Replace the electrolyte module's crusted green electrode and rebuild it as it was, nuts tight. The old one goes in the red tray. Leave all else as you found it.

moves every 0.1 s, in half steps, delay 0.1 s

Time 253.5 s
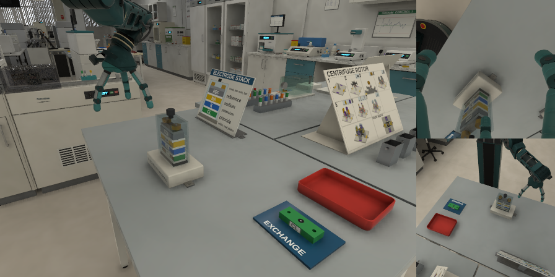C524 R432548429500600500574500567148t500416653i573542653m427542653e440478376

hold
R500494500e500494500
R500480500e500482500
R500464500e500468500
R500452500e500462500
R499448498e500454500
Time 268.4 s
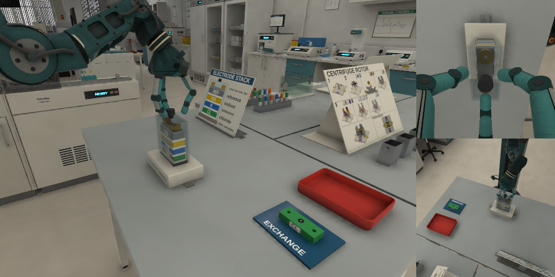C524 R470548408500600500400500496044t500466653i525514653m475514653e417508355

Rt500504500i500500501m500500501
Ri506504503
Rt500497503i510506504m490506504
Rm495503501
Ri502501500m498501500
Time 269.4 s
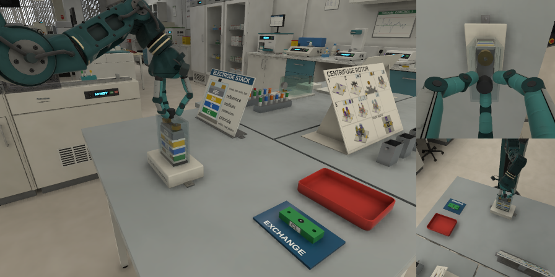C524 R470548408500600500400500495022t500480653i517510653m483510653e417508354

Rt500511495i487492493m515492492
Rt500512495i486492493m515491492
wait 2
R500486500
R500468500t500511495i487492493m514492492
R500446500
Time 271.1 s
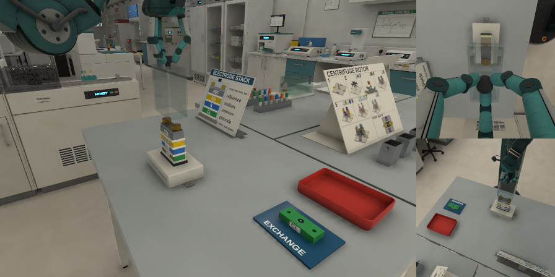C524 R469513409500600500400500495018t500482652i514508651m485509652e423497365

R437518567
R429530575
R427532576
R429532575
R429532575
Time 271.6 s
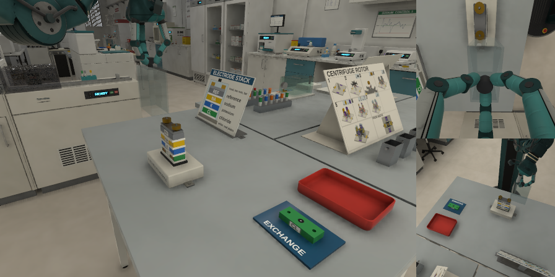C524 R453517426500600500400500495018t500482652i514508651m485509652e413493373

R434536572
R439544564
R450556551
R464564537
R479568522
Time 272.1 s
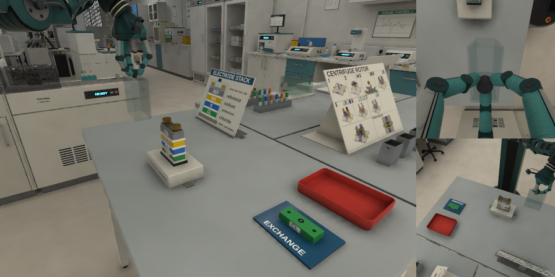C524 R436528444500600499400500495018t500482652i514508651m485509652e404487381

R490570511
R497570503
R500568500
R500564500
R500560500
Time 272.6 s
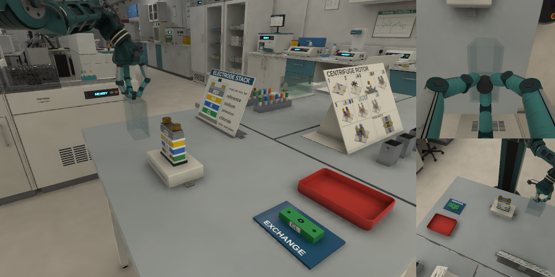C524 R433547447500600500400500495018t500482652i514508651m485509652e402487382

R500546500
R499530498
R500514500
hold
hold
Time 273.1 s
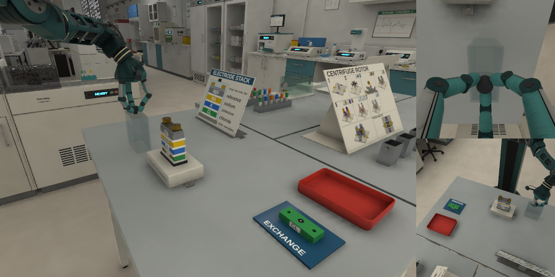C524 R433558447500600500400500495018t500482652i514508651m485509652e402484383

hold
Rt500510496i488493494m512492494
R502500499t500502499i497498499m503498499
Rt500499500i501500500m499500500
R502498499500502500500t500499500i501501500
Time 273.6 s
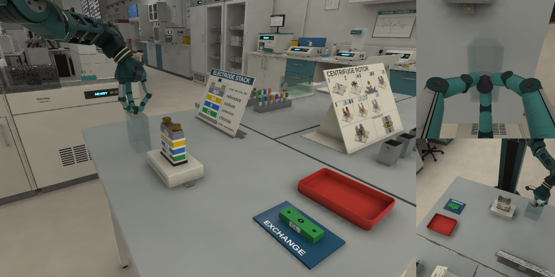C524 R433558447500600500400500495019t500481652i514508652m485509652e402484383

R499498498t500498499i501501499m499501499
R500494500500500500500i502501499m498501499
R500480500t500494500i506504500m494504500
R501464498i507504501
R509450487500504500500t500496501
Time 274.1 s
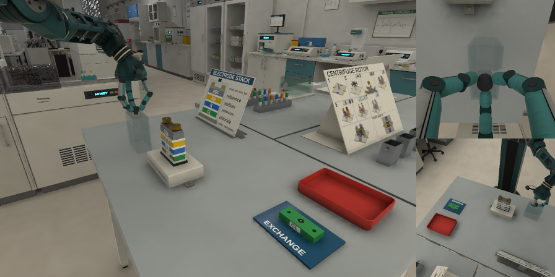C524 R433556447500600500400500495027t500477651i518510651m481511652e402485383

R520446476500512500500
R537462459500524500500m499501500
R549486443498532501500
R557502435498538501500
R559506434498538501500
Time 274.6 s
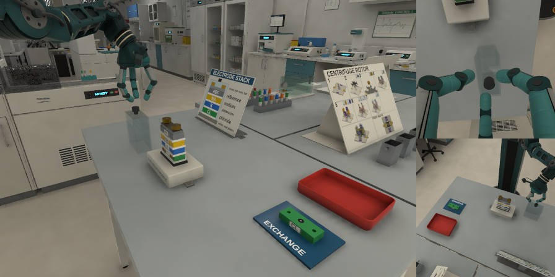C524 R440546439500600500401500510037t500473652i523513652m477513652e405492377

R559506434500538500500
R558504432500540500500
R560506432498540501500
R560506432498540501500
R561506434500540500500
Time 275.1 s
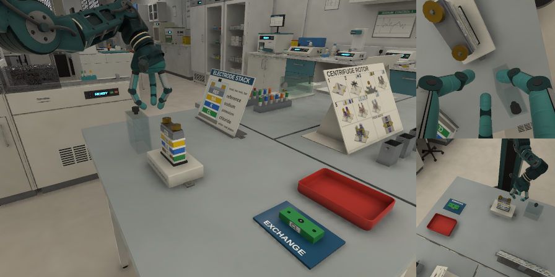C524 R456548422500600500410500545037t500473652i523513652m477514652e413498369

R559506434500538500500
R554506438498536501500
R549504443498532501500
R538502457498526501500
R525504470499518498500
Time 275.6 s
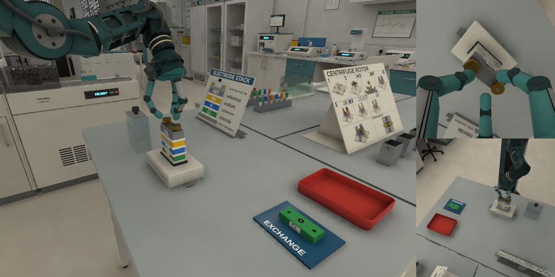C524 R470549405500600500430499572037t500473652i523513652m477514652e422499363

R513506486499514498500
R505510495500514500500
R500512500500522500500
R500518500500528500500
R500518500500530500500
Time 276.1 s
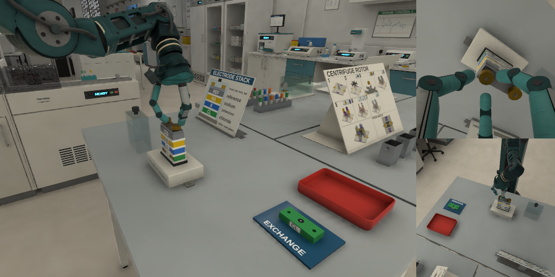C524 R474551401500600500443500582037t500473652i523513652m477514652e425498362

R500516500500526500500
R500514500500520500500
R500510500500516500500
R500506500
hold
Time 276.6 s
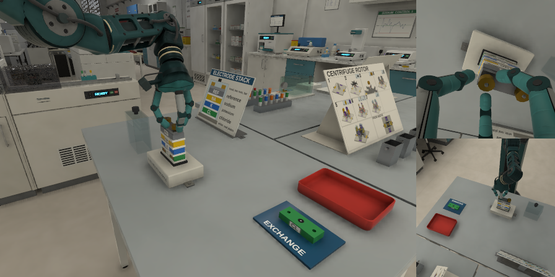C524 R474555401500600500462500593037t500473652i523513652m477514652e428494364

R500500500
hold
Rt500503500i498499500m502499500
R499500502t500508500i494496500m507496500
R499500502499498502500t500504500i498499500m503498500
Rt500506498i492495497m508495497
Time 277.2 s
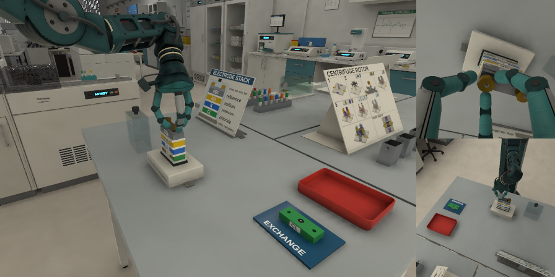C524 R474556401500600500463500593028t500478652i520511652m480512652e428494365

R501500502500498500500t500502500i499499500m501499500
R500500500t500504501i498499501m503498501
R500500500500490500500t500503499i496498499m503498499
R500500500500458500500t500511494i485492492m514492492
R499502502500422500500t500516490i479488486m521488486
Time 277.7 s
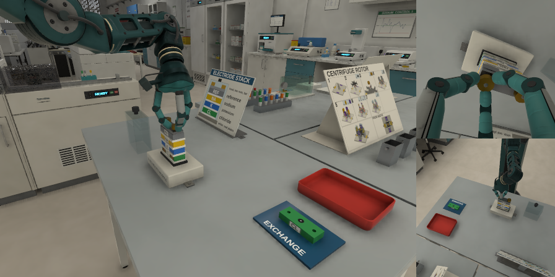C524 R474555401499600500457500590021t500481652i517510652m484509652e428493365

R499500502502402499500t500513494i484491491m516491491
R499498502502398499500t500513494i484491491m516491491
R498498501502400499500t500515492i482489489m518489489
R498498501500400500500t500517491i479488487m521488487
R498500501502400499500t500518490i478487486m522487486
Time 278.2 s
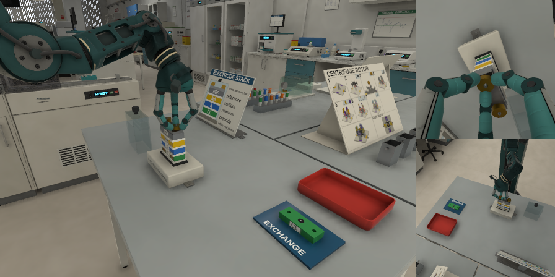C524 R474556401499600499403499526019t500482651i515509651m485509651e419507355

R498498501502398499500
R498498501502398499500
R498498501502406499500
R498498501502440499500
hold
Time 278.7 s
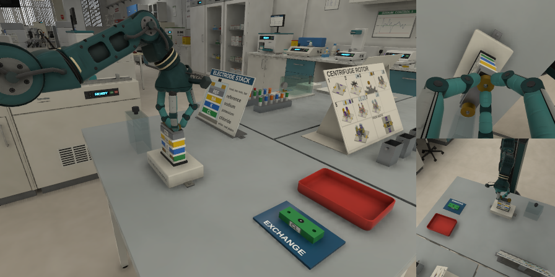C524 R474556401500600499418500443018t500483651i515509651m484509651e417514344

R498498501500496500500t500515492i481489488m519489488
Rt500511495i486492492m515491492
Rt500513494i483490490m517490490
Rt500511495i486492492m514492492
R498498501500502500500t500504498i495497498m505497498
R498498501500504500500t500500499i501500500m499500500
R498498501500504500500t500499500
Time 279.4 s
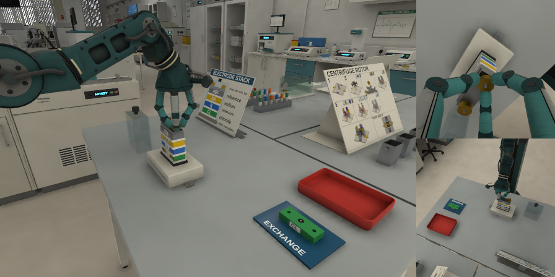C524 R474556401500600500420500440020t500482651i516509651m484509651e417514344

R498500501500508500500t500499500i501501500m499501500
R498500501500524500500t500498500m498501500
R494500500500538500500t500496500i503501500m497502500
R467498499500530500500i502501499
R444498499
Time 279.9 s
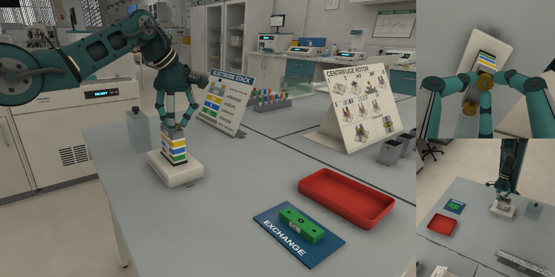C524 R473555402500600500410500457028t500477652i519511651m481511651e416514345

R442500501t500503499
R458502497t500510497
R476502488t500512496
R493498483t500505498
R507500479t500498500i502501501m498501500
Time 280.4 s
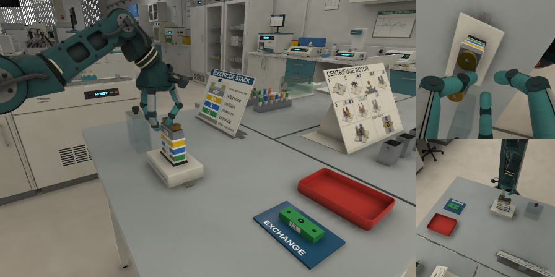C524 R463555401500600500409500459028t500479650i520511651m480512652e410517343

R517500479t500495502m498501501
R521502480i503501502m498501501
R527502478t500494503i502501501
R531502483t500492503
R531502492t500489504
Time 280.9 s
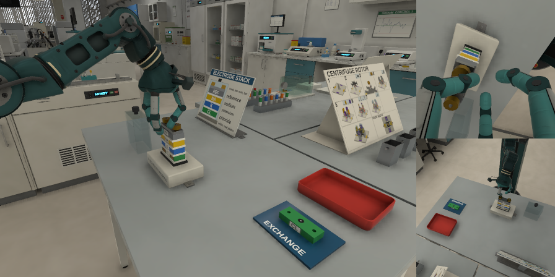C524 R466555396500600500409500458030t500481650i522513652m478513652e411518340

R526500505t500487504
R515500519t500487504
R501502529t500489503
R486502533t500493502
R473500532t500498501
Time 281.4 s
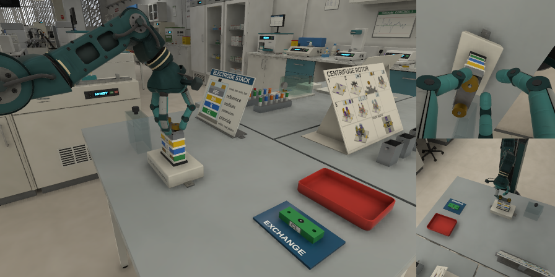C524 R471555397500600499409500459040t500466654i523513652m478513652e413516342

R466500528t500504500
R465502518t500509498
R470502504t500512497
R481500491t500512497
R491500482t500510497
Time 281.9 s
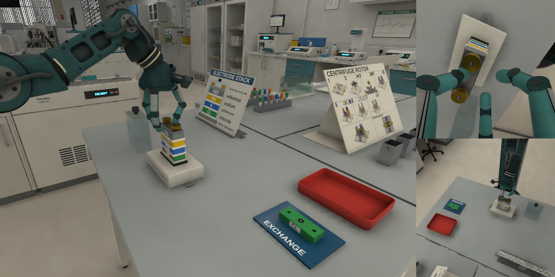C524 R464555402500600500409500459039t500469654i523513652m478513652e411516343

R503500479t500507498
R512500476t500502499
R523500477
R528502480t500496501
R529502486t500493503
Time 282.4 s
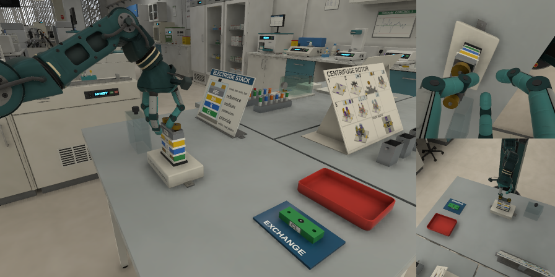C524 R465555396500600500409500458031t500481649i523513652m478513652e410518340

R529502494t500491504
R525500508t500489504
R513500519t500489504
R500500529t500489503
R486500533
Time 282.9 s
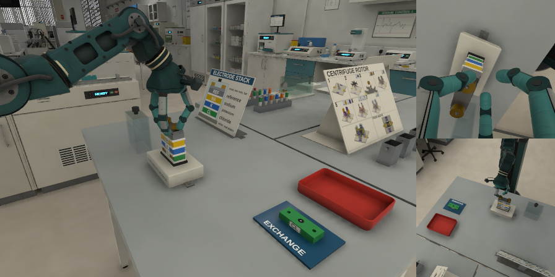C524 R471555395500600499409500459036t500474653i523513652m478513652e413517341

R473500536
R465502532t500503500
R464502520t500508498
R466502505t500511498
R477500492t500512497
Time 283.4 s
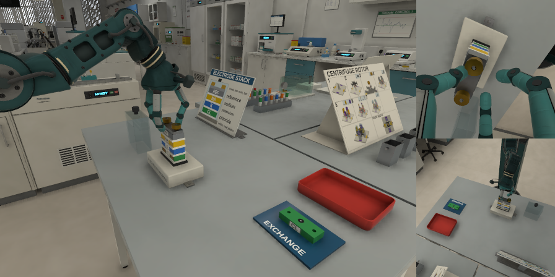C524 R465555402501600500409500459042t500464654i523513652m478513652e412516344

R491500482t500511497
R504500478t500504499
R513500478t500499500
R521500480
R528502480t500495502
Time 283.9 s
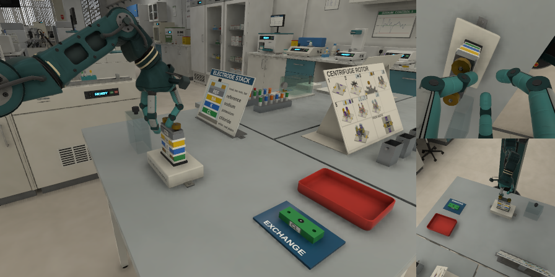C524 R464555398500600500409500458032t500479650i523513652m478513652e410518341

R533500485t500492503
R533502493t500489504
R527502507t500487504
R513502519t500487504
R499500527t500490503
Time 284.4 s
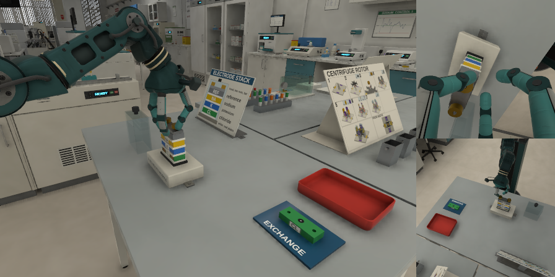C524 R470555395500600500409500459036t500473652i523513652m478513652e413517340

R487500530
R483500523t500499500
R489500513t500504499
Rt500508498
Rt500510498
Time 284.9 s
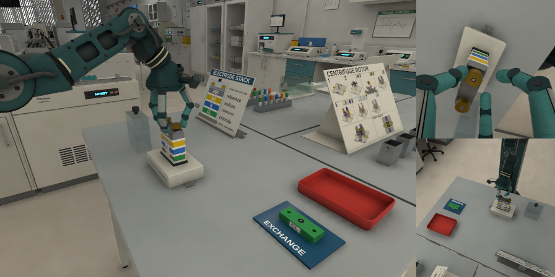C524 R470555399501600500409500459043t500463655i523513652m478513652e413516343

Rt500512497
R492500502t500513497
R482500509t500514496
R469500515t500515496
R462500512t500517495
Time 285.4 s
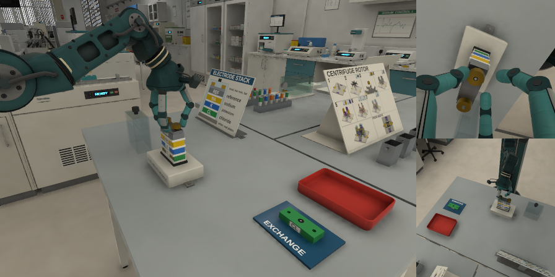C524 R469555401501600500409501459041t500465654i523513652m478513652e413516343

R461500502t500518494
R474500488t500517494
R489498482t500506498
R504500478t500494503
R515502479t500490504m499501500
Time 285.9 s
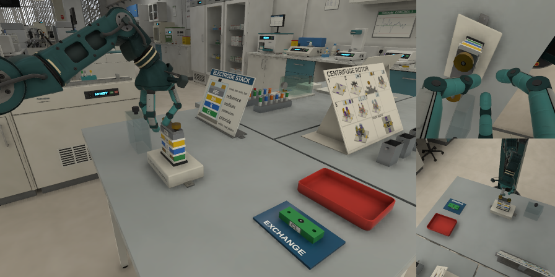C524 R463555400500600500409500459029t500483649i523513652m478513652e410517342

R522502482
R526500481t500493502
R531500483t500490503
R531502494t500488504
R527502507t500487504
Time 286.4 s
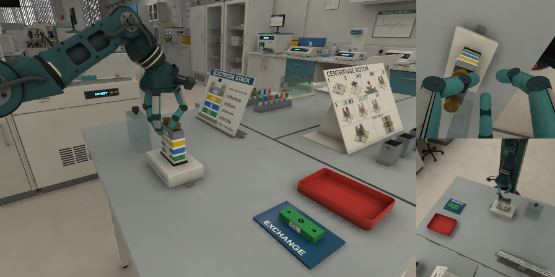C524 R468555395500600499409500459032t500480650i523513652m477513653e411518340

R516502521t500487504
R500502529t500489503
R486500531
R473498530t500499500
R467500525t500504499
